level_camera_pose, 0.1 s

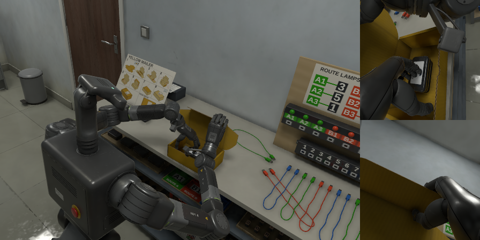R 229 722 1130, 40 -3 92, 0 -100 -3, 21, tips 16 33 122, 21 68 125, 4 68 125, -12 67 122, -28 69 109. L 88 887 1108, -12 99 1, -99 -12 6, 70, tips 15 -4 124, 21 -89 125, 4 -89 125, -13 -90 122, -28 -92 108. Base. Camera 1805, 4 54 84, 100 -7 0
R557680533540497592500400497021t500500500i500500500m500500500r500500500l500500500 L522722527488599501401488506070t500500500i500500500m500500500r500500500l500500500 B500500500

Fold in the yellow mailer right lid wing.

R557679532540497592500400496037t499489502i500503500m500503500r500504500l500504500 L522723527486599501401486505071m500497501r500501500
